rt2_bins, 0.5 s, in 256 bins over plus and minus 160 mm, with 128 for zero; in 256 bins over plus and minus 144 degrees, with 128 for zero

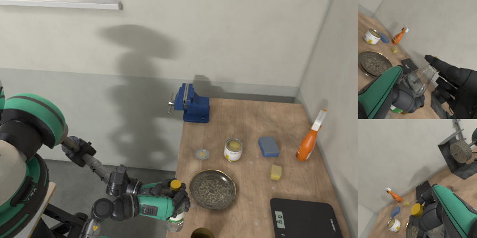R 519 80 241, 43 86 -29, 89 -45 0, 8, tips 16 27 124, 16 55 125, 6 43 71, -10 40 66, -21 39 59. L 519 45 160, 69 -72 -9, -72 -69 2, 31, tips 17 -30 123, 21 -79 124, 5 -74 125, -12 -78 121, -28 -94 107. Camera 568 -348 888, -9 74 -67, 99 12 0

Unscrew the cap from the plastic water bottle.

0 126 129 128 128 128 138 255 130 145 117 131 114 118 128 129 122 128 128 126 129 129 126 125 128 128 128 128 121 212 128 128 128 128 128 128 128 128 128 128 128 128 128 128 128
